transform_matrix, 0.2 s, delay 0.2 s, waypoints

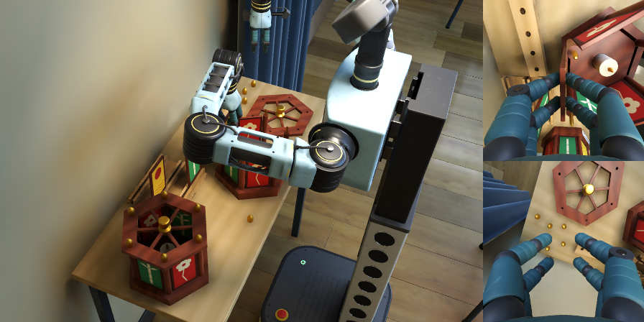R 443 -323 245, 0 0 -100, -43 90 0, 28, tips 19 -22 131, 19 22 131, -19 21 131, -19 -22 131. L 420 -4 177, 2 0 -100, -100 -1 -2, 0, tips 18 7 130, 19 -8 131, -19 -7 131, -19 7 130. Base. Camera -65 1085 1285, 25 -64 -73, -92 -39 2
right matrix: -0.901 -0.434 0.000 0.443 -0.434 0.901 0.003 -0.323 -0.001 0.002 -1.000 0.245; gripper: 0.028; thumb: 0.019 -0.022 0.131; index: 0.019 0.022 0.131; middle: -0.019 0.021 0.131; ring: -0.019 -0.022 0.131
left matrix: 0.014 -1.000 0.023 0.420 -1.000 -0.014 0.002 -0.004 -0.002 -0.023 -1.000 0.177; gripper: 0.000; thumb: 0.018 0.007 0.130; index: 0.019 -0.008 0.131; middle: -0.019 -0.007 0.131; ring: -0.019 0.007 0.130
base: 0.000 0.000 0.000

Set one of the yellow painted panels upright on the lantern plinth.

right matrix: -0.902 -0.432 0.001 0.443 -0.432 0.902 0.002 -0.323 -0.001 0.001 -1.000 0.244; thumb: 0.019 -0.022 0.132; index: 0.019 0.021 0.131; ring: -0.019 -0.021 0.130
left matrix: 0.014 -1.000 0.022 0.416 -1.000 -0.014 0.004 -0.005 -0.003 -0.022 -1.000 0.176; thumb: 0.018 -0.022 0.109; index: 0.019 0.036 0.088; middle: -0.019 0.036 0.088; ring: -0.019 -0.035 0.090
